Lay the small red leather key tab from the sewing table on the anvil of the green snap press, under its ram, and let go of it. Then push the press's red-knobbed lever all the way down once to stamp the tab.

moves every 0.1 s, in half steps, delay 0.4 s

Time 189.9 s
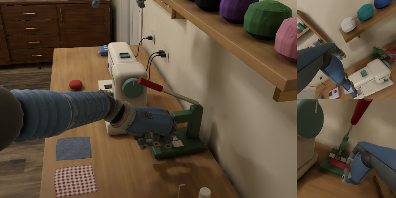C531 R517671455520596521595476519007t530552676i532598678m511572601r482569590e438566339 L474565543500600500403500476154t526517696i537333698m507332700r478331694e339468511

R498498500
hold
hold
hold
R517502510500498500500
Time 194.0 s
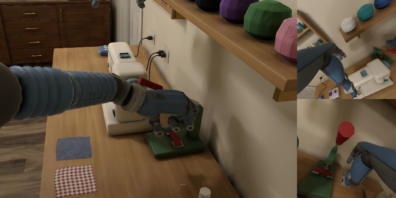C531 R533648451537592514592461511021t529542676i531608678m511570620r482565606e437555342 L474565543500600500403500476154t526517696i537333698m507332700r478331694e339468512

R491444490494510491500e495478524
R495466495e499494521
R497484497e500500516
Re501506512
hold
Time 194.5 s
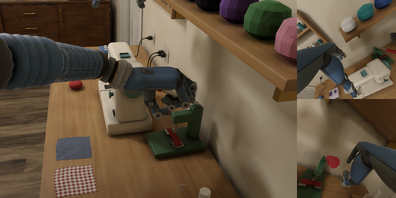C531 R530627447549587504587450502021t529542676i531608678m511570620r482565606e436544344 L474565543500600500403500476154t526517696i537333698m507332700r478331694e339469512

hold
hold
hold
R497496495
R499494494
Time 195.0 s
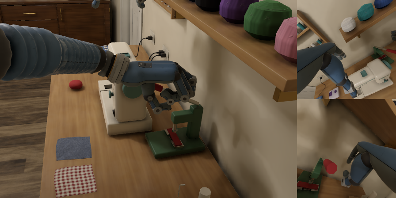C531 R530623446551586501586449501021t529542676i531608678m511570620r482565606e435542345 L474565543500600500403500476154t526517696i537333698m507332700r478331694e339469511

hold
hold
hold
Rt501500500i500501501
R497498497t521511503i499514505m499501509r500500502
Rt558538498i500551511m497517550r500499525
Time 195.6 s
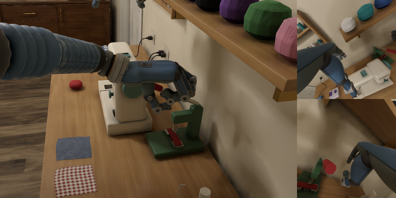C531 R530623446551586501586449501021t529542676i531608678m511570620r482565606e435541345 L474565543500600500403500476154t526517696i537333698m507332700r478331694e339469511

Rt575567480i504596492m496585580r495541575
Rt558587456i514597475m497655546r489622574
Rt513589442i514566468m500655491r489656528
Rt493560455i512527480m502594461r493621480
Rt481532476i506510490
Rt486511495m500508492r500516486
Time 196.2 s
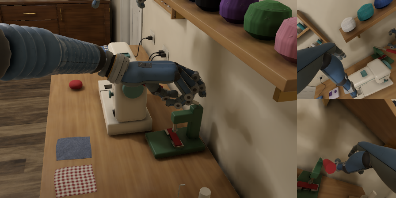C531 R530623446552586501586448501034t598588670i532682685m507614693r479577661e435541345 L474565543500600500403500476154t526517696i537333698m507332700r478331694e339469511

R496498501t490504501r500509491
R492498518r500507493
R484498543
R474500574e502524576
R467504592e500530593
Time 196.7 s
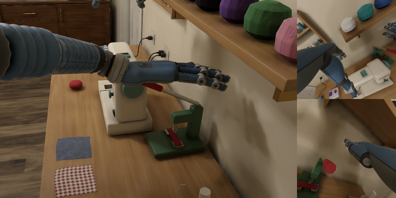C531 R530623446552586501586448501045t595665616i547729654m508744663r470726661e435541345 L474565543500600500403500476154t526517696i537333698m507332700r478331694e339469511

R467520594e497538597
R470536581e495544590
R480548554e497552566
R486552528
R484554504501498496500
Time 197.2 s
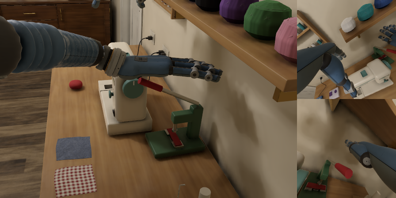C531 R526624460551586501586449501045t592666618i547729654m508745662r470731655e435543355 L474565543500600500403500476154t526517696i537333698m507332700r478331694e339468511

R477558491502498493500
R471570489502500491500
R470582487502500491500
R472596488500500492500e501574520
R479600489500500492500e499582523
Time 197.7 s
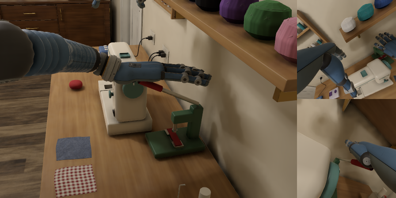C531 R522636469552585500585448501045t592666618i547729654m508745662r470731655e434551368 L474565543500600500403500476154t526517696i537333698m507332700r478331694e339468511

R488600493500500492500e495586530
R494594493500500492500e491580533
R501580496500500492500e490574527
R503564497
R505552497499500496500
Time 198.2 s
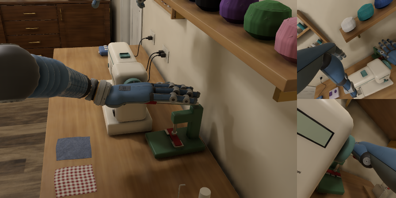C531 R516655467558582501582442501045t592666618i547729654m508745662r470731655e435562370 L474565543500600500403500476154t526517696i537333698m507332700r478331694e339468511

R503544497
R501530498
R501526496
hold
hold
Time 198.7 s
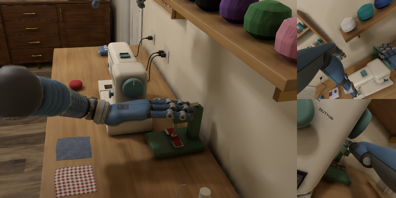C531 R517670467561579501579439501045t592666618i547729654m508745662r470731655e433575375 L474565543500600500403500476154t526517696i537333698m507332700r478331694e339469511

hold
R501502494
R499478494498502499500
R497446495498502500500
R497418497499502504500
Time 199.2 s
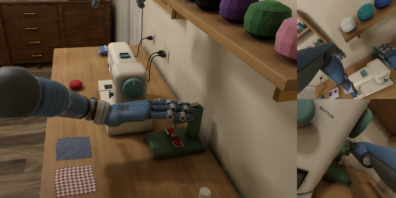C531 R516670468561580502580439501045t592666618i547729654m508745662r470731655e433576375 L474565543500600500403500476154t526517696i537333698m507332700r478331694e340469511

R501398498499500506500e507442478
R508394500500500508500
R517396502500500508500
R524400507500500508500
R529408508501500506500
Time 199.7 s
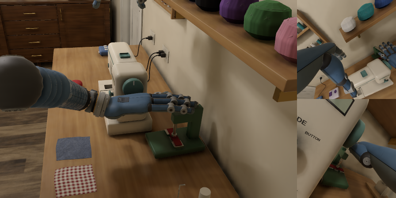C531 R516661467559581501581441501045t592666618i547729654m508745662r470731655e434569373 L475565543500600500403500476154t526517696i537333698m507332700r478331694e339469511

R530410507501500504500e496466501
R518410500e497468495
R503406487e497460478
R480402470501500498500e497450464
R466408453e498448447
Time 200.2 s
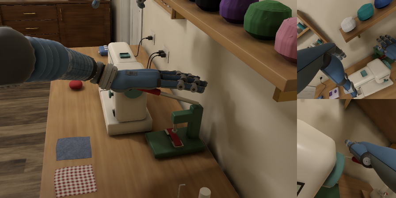C531 R520639469552586500586448501045t592666618i547729654m508745662r470731655e435554369 L474565543500600500403500476154t526517696i537333698m507332700r478331694e339468511

R451422440
R444436431
R443450431
R448460436
R457470449
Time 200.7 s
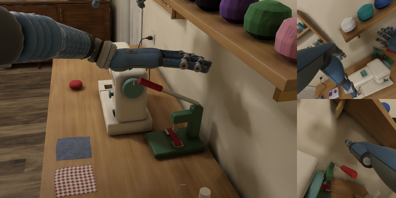C531 R518619464552585501585448501045t592666618i547729654m508745662r470731655e434541361 L474565543500600500403500476154t526517696i537333698m507332700r478331694e339468511

R468478460
R480488476
R491494488
hold
hold
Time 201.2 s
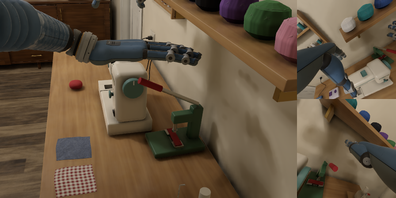C531 R507608451553585502585447501045t592666618i547729654m508745662r470731655e432531346 L474565543500600500403500476154t526517696i537333698m507332700r478331694e339469512

hold
hold
hold
hold
hold
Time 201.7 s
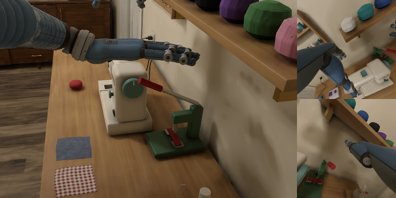C531 R505608449552586501586448501045t592666618i547729654m508745662r470731655e431529344 L474565543500600500403500476154t526517696i537333698m507332700r478331694e339469512

hold
hold
hold
hold
hold
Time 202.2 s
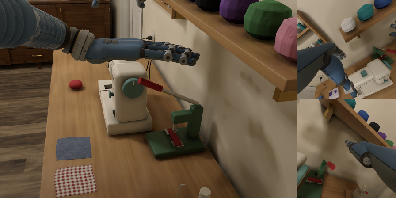C531 R505608449551586500586449501045t592666618i547729654m508745662r470731655e431529344 L474565543500600500403500476154t526517696i537333698m507332700r478331694e339469511

hold
hold
hold
hold
hold
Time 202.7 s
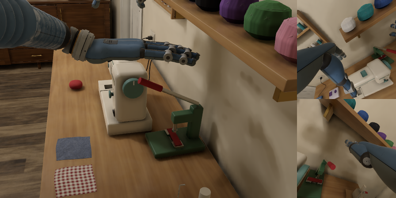C531 R505608449551586500586449501045t592666618i547729654m508745662r470731655e431529344 L474565543500600500403500476154t526517696i537333698m507332700r478331694e339469511

done
